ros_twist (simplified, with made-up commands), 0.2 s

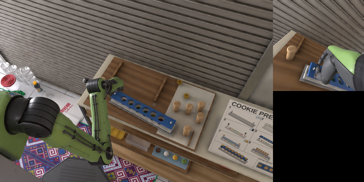R 428 -297 102, 1 0 -100, 84 -55 0, 3, tips 18 33 106, 18 59 108, 6 44 67, -10 42 59. Base. Camera -226 -543 1210, 51 11 -85, 14 -99 -4

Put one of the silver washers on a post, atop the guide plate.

twist: {linear: {x: -0.004, y: 0.008, z: -0.022}, angular: {x: 0.00, y: 0.01, z: 0.06}}
gripper: {position: 0.000}
thumb: {thumb_x: 0.000, thumb_y: 0.000, thumb_z: 0.000}
index: {index_x: 0.000, index_y: 0.004, index_z: 0.005}
middle: {middle_x: 0.000, middle_y: 0.000, middle_z: 0.000}
ring: {ring_x: 0.000, ring_y: 0.000, ring_z: 0.000}
cmd_vel: {linear: {x: 0.000, y: 0.000}, angular: {z: 0.00}}
